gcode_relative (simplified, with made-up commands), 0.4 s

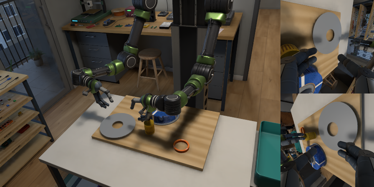R 597 -216 942, 8 69 -72, -1 -72 -70, 50, tips 0 -34 145, 12 33 146, -12 33 147. L 609 -21 943, -2 -69 -72, -8 -72 69, 50, tips 0 34 145, 12 -33 147, -12 -33 147. Base. Camera 1350 529 1681, -68 -47 -56, -50 86 -12

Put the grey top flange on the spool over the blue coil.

T1 G91 G1 X17.7 Y-18.4 Z-38.5 A0.0 B1.3 C-1.4 S50.2
T2 G91 G1 X22.3 Y-19.3 Z-37.9 A0.2 B1.5 C-1.3 S49.7
